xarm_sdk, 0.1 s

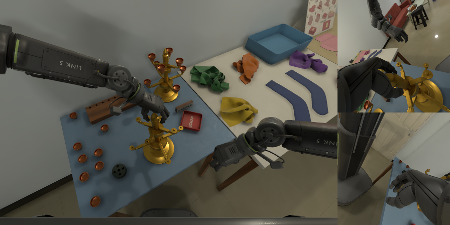R 293 -181 182, 0 0 -100, -26 97 0, 20, tips 13 23 105, 20 56 105, 5 56 106, -8 34 55, -18 33 50. L 429 49 263, 0 1 -100, 5 100 1, 36, tips 13 -15 105, 20 -63 105, 5 -64 105, -8 -34 56, -18 -33 50. Base. Head 0 54. Camera 126 0 731, 58 0 -81, 0 -100 0
right.set_servo_cartesian([293.1, -180.8, 182.1, -180.0, 0.2, -164.8])
right.set_gripper_position(213)
right.move_thumb(12.8, 23.2, 104.7)
right.move_index(20.0, 55.9, 105.4)
right.move_middle(4.8, 56.0, 105.5)
right.move_ring(-8.1, 34.0, 55.0)
right.move_little(-18.1, 32.8, 49.8)
left.set_servo_cartesian([429.3, 48.5, 263.2, 179.5, 0.0, 177.0])
left.set_gripper_position(383)
left.move_thumb(12.7, -14.5, 104.7)
left.move_index(19.9, -63.2, 104.9)
left.move_middle(5.5, -63.8, 105.1)
left.move_ring(-7.9, -33.9, 55.8)
left.move_little(-18.1, -32.8, 50.1)
base.move(0.0, 0.0, 0.0)
head.move(0.1, 54.4)

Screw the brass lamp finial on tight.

right.set_servo_cartesian([293.0, -181.5, 182.1, -180.0, 0.2, -164.8])
right.set_gripper_position(219)
right.move_thumb(13.0, 23.3, 104.7)
right.move_index(20.0, 56.0, 105.4)
right.move_middle(4.8, 56.1, 105.5)
right.move_ring(-8.1, 33.9, 54.8)
right.move_little(-17.9, 32.9, 49.8)
left.set_servo_cartesian([429.5, 47.9, 264.7, 179.9, -0.1, 184.0])
left.move_thumb(12.6, -14.6, 104.7)
left.move_index(19.9, -63.7, 105.3)
left.move_middle(5.5, -63.8, 105.0)
left.move_ring(-7.9, -33.8, 55.2)
left.move_little(-18.0, -32.9, 50.1)
base.move(0.2, 0.0, 0.0)
head.move(0.2, 54.4)
